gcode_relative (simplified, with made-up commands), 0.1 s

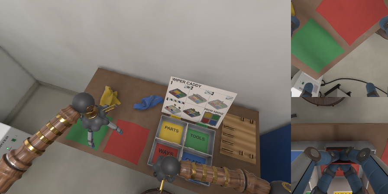R 401 148 111, 1 0 -100, 70 71 1, 2, tips 0 -11 177, 10 -1 177, -1 11 178, -10 1 178. L 486 537 278, 0 0 -100, 2 -100 0, 195, tips 0 110 179, 110 0 179, 0 -110 179, -110 0 179. Base. Camera 315 229 1090, 45 15 -88, 32 -95 0

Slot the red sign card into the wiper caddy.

T1 G91 G1 X0.1 Y0.9 Z-1.5 A0.0 B0.0 C0.0 S0.0
T1 M100 (thumb) -1.0 0.1 0.9
